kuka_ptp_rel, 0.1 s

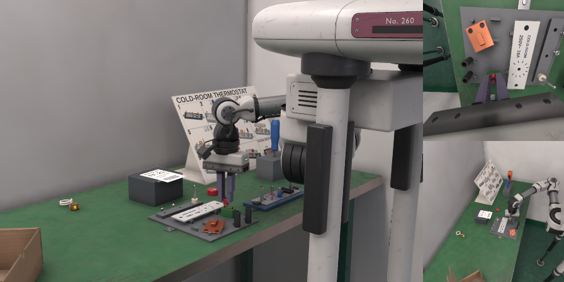R joints 84 102 -84 138 -77 85 -53, 549 -75 864, 0 1 -100, 96 28 0, 13. Torso joints 553. Base. Camera -301 830 1284, 69 -69 -21, -71 -70 -1

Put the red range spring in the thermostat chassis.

PTP_REL {A1 2.23, A2 0.31, A3 0.11, A4 -1.21, A5 0.31, A6 0.01, A7 2.71}
GRIP(9.3)
